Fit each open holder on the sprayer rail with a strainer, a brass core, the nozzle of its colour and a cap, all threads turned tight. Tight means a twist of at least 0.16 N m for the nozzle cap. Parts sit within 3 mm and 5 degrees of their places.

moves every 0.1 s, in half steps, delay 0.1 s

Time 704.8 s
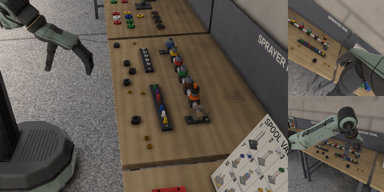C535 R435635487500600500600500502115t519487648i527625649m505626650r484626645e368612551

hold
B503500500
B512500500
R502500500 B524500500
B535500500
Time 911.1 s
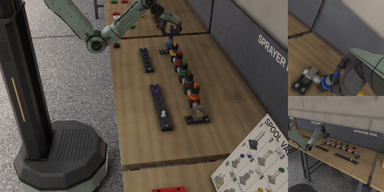C535 R536689659505600501599495516001t523541628i525568630m508554576r487552568e436684636

R500504500
hold
hold
hold
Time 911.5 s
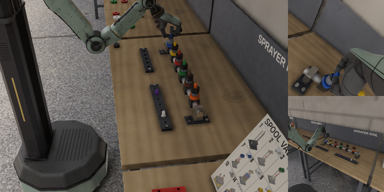C535 R536690659505600501599495516001t523541628i525568630m508554576r487552568e435684636

R500500500500498500500t500502499i500497498
Rt500500499i500499500
R500500500500498500500t500499500i500501500
hold
Rt500499500i500501500
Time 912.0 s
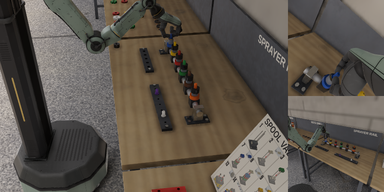C535 R536690659505600501598495518003t522539628i525569631m508554576r487552568e435684636

Ri500501500
Rt500494501i499506499m500500501r500500501
Rt500494501i499509500m500499506r500498505
Rt500496500i499507500m500498509r500497508
R500498500t500500499m500498509r500497508
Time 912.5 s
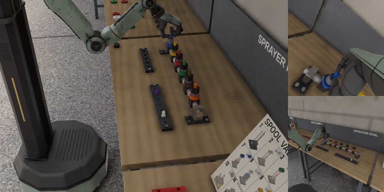C535 R536690659505600501598495518012t522534629i524576630m508553579r487550571e435684636

R500484500t500502500m500500507r500499506
R498470500t500499500i499503500m500500505r500500504
R491466504t500494501i499506500r500500503
R479470510500498500500t500491501i499509500
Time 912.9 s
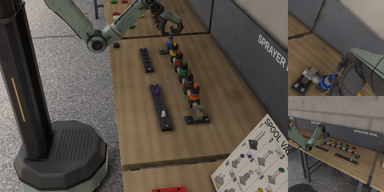C535 R536686659505600501598495518013t522534628i523579630m508552588r487549578e437684636

R452480522500496502500t500491500i499509500
R425492534500492502500t500494500
R409500541500492502500
R402506543499492504500
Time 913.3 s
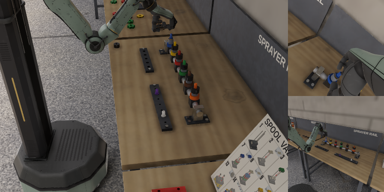C535 R523682665505600501597495522027t522524629i522589631m508552589r487548580e433685638

R402510543499490504500
R402514543499490504500
R402520545501490504500
R402522545501490504500
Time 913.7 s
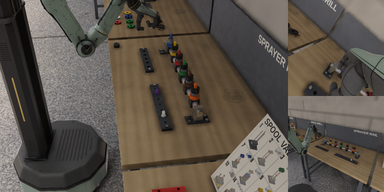C535 R504684672504600500596496527028t522524629i522589631m508552589r487548580e420691640

R402526543499492504500
R404530542499492504500
R406536542501490504500
R409542541501490504500
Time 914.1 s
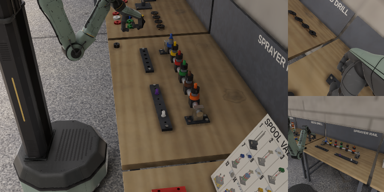C535 R483690682503600500594497533028t522524629i522589631m508552589r487548580e404696638

R413550538499492504500
R420558535500494502500
R438566529502494502500
R456568521
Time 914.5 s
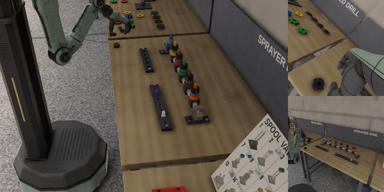C535 R464700690501600500592499539028t522524629i522589631m508552589r487548580e388699630

R475554511502498502500
R491534504
R498516500
R500506500
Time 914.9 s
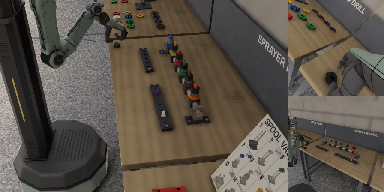C535 R457712693500600500591500541028t522524629i522589631m508552589r487548580e381699623

hold
hold
R502510500
R502522500t500502500i500498500
